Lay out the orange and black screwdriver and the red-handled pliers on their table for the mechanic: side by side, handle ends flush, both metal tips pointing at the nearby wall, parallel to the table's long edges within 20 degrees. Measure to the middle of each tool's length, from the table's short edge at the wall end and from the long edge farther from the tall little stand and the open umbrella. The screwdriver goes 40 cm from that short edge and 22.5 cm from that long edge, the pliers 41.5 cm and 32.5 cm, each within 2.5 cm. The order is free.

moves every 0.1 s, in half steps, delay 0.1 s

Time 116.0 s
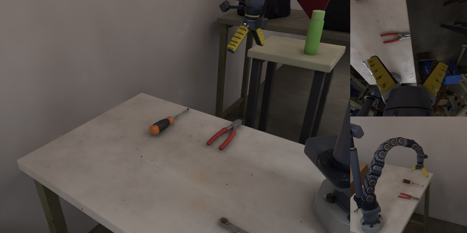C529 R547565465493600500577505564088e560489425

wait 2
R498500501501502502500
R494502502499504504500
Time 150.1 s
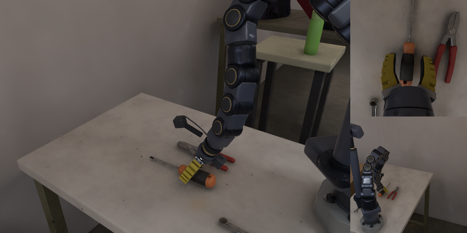C529 R507620398462588527558500581051e529531402

R500444500e507434475
R499442498e493424445
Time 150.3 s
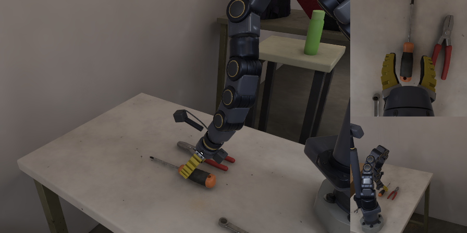C529 R507615398462588528558500581056e531526402

R498448501e484428421
R499454503e489440419
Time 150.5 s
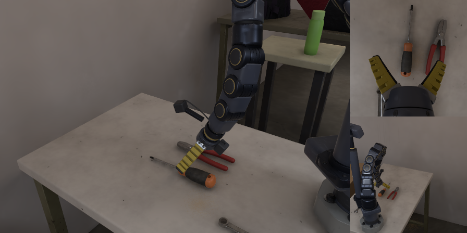C529 R507609398461588527558500581087e530518396

R499454503e505448442
R498448501e520448462
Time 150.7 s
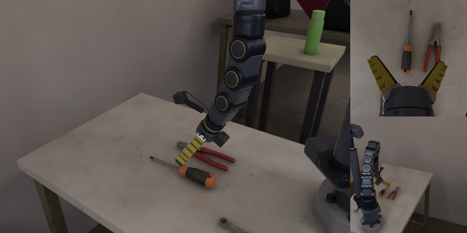C529 R507603398462588527558500581088e529511388

R498440501
R500446500
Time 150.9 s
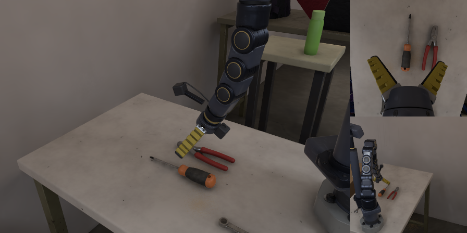C529 R507598398462588528558500581088e531505384

R501458502
R502476499
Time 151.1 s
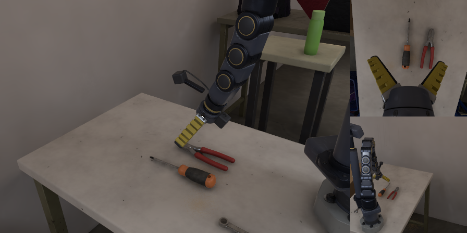C529 R507592398462588528558500581088e535500381

hold
hold
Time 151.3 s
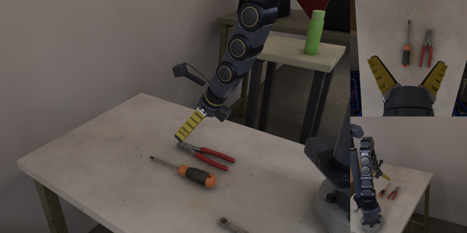C529 R507589398462588527558500581088e536497379

hold
hold
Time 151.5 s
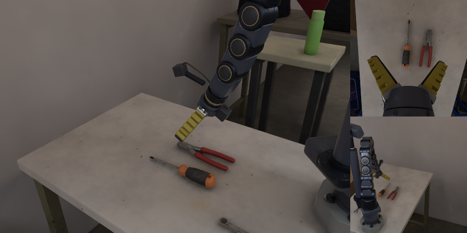C529 R507589398462588527558500581088e536497379

hold
hold
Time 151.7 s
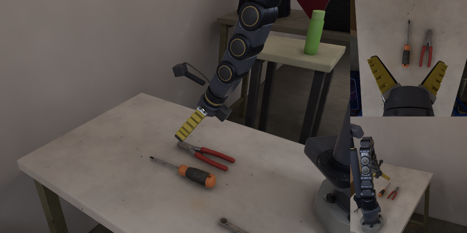C529 R507589398462588527558500581088e536497379

hold
hold
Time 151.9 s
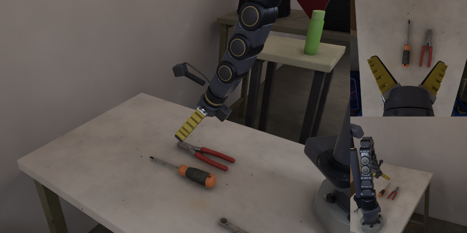C529 R507589398462588527558500581088e536497379

hold
hold
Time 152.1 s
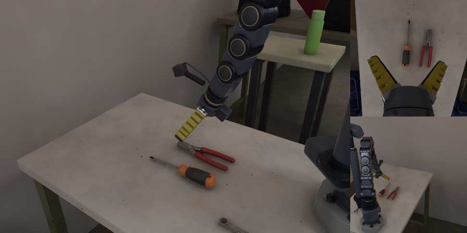C529 R507589398462588527558500581088e536497379

done
